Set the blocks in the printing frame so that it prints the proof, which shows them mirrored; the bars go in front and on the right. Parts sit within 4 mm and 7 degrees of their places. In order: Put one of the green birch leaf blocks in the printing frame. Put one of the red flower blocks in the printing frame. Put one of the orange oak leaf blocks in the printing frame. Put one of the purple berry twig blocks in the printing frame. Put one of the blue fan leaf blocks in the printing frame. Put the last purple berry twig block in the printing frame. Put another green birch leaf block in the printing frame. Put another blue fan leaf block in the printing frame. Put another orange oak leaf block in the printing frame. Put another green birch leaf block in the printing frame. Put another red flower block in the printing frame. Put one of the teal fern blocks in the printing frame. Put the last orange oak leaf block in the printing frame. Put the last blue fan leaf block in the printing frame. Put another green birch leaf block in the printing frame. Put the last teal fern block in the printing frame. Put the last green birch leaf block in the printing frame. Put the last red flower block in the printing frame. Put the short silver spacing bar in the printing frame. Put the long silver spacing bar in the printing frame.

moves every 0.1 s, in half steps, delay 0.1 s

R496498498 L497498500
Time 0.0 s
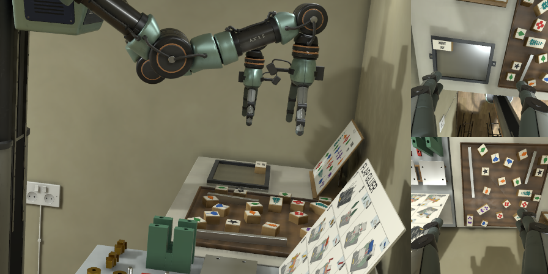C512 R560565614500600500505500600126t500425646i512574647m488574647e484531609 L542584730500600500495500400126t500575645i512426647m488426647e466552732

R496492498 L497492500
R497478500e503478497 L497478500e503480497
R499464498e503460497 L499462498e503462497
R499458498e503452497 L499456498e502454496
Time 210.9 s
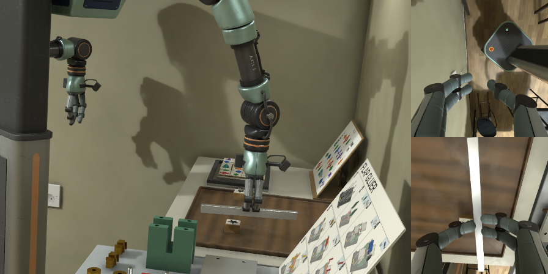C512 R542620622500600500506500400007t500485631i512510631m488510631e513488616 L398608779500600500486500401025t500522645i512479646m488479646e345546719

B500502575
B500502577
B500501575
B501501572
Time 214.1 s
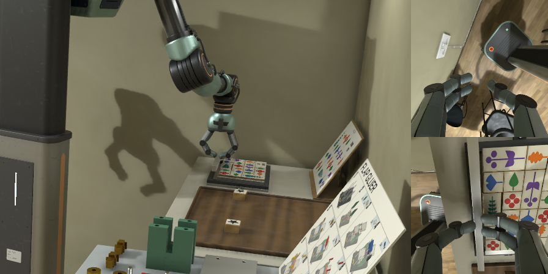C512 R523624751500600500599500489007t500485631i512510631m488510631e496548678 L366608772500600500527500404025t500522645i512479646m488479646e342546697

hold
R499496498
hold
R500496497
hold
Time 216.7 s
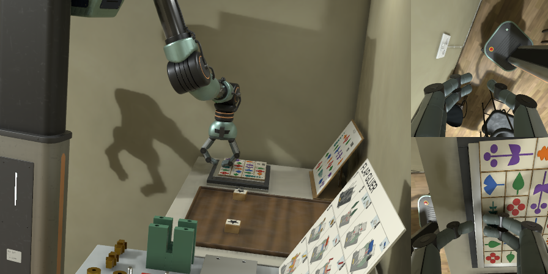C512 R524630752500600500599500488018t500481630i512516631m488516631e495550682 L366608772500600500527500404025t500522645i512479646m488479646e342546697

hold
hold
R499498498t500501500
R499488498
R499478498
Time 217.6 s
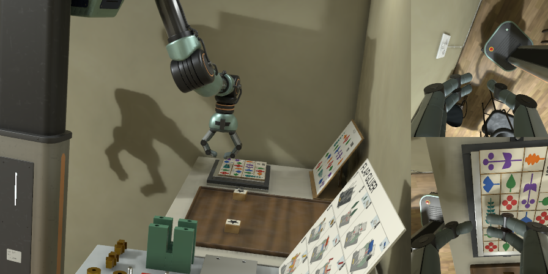C512 R524622751500600500599500488021t500481629i512519631m488519631e498547678 L366608772500600500527500404025t500522645i512479646m488479646e342546697

R498478501
hold
hold
hold
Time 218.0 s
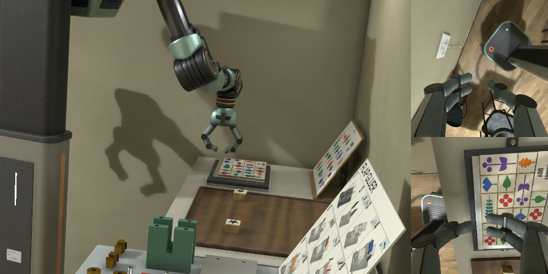C512 R524619752500600500599500488021t500481629i512519631m488519631e499547678 L366608772500600500527500404025t500522645i512479646m488479646e342546697

R499498498
hold
R499474498t500491501i500508500m500508500
R499430498t500485503i500517505m500517505
R499412498t500483510i500524516m500524516
R499426498t500478515i500527515m500527515
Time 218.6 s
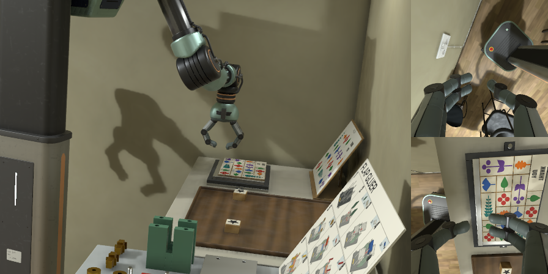C512 R524610752500600500599500488042t500470632i512529634m488530634e505542675 L366608772500600500527500404025t500522645i512479646m488479646e342546697

R497454500t500476512i500519508m500519508
R497478500t500480506i500514502m500514502
hold
hold
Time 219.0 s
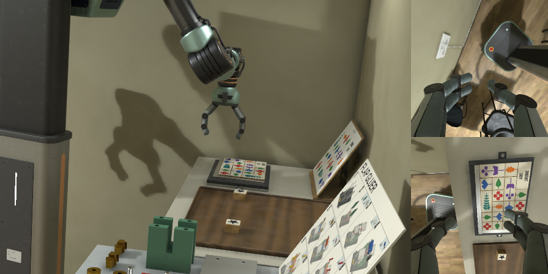C512 R524602752500600500599500488094t500443646i512555647m488555647e508540674 L366608772500600500527500404025t500522645i512479646m488479646e342546697

hold
hold
hold
R498500501
hold
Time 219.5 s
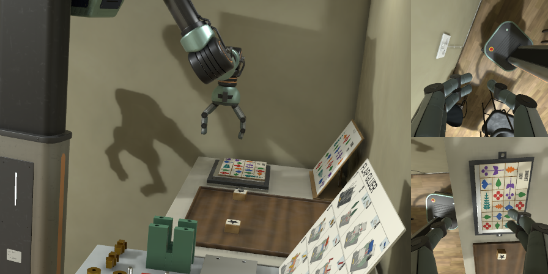C512 R524603752500600500599500488099t500441646i512557647m488557647e508540674 L366608772500600500527500404025t500522645i512479646m488479646e342546697

hold
R500498500
hold
hold
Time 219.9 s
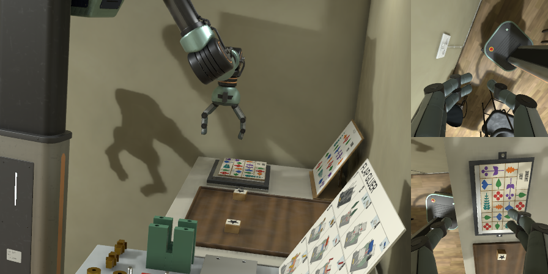C512 R524603752500600500599500488099t500441646i512557647m488557647e508540674 L366608772500600500527500404025t500522645i512479646m488479646e342546697

hold
hold
hold
hold
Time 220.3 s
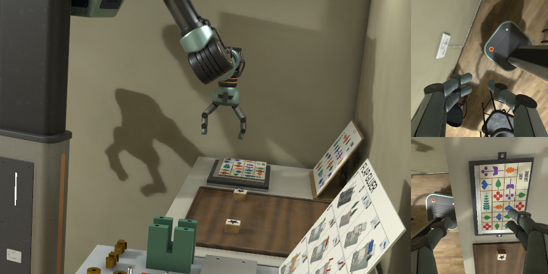C512 R524603752500600500599500488099t500441646i512557647m488557647e508540674 L366608772500600500527500404025t500522645i512479646m488479646e342546697

done
